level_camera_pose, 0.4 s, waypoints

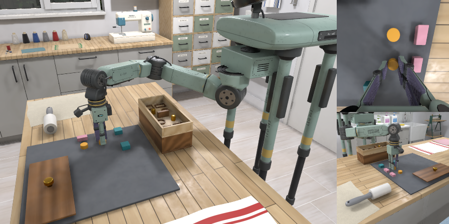R -260 551 867, 0 100 0, -39 0 92, 26. Base. Camera 585, 0 45 89, 100 0 0
R435638467500600500461500592026 B500500500

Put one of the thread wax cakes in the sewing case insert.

R467614473500600500461500592019
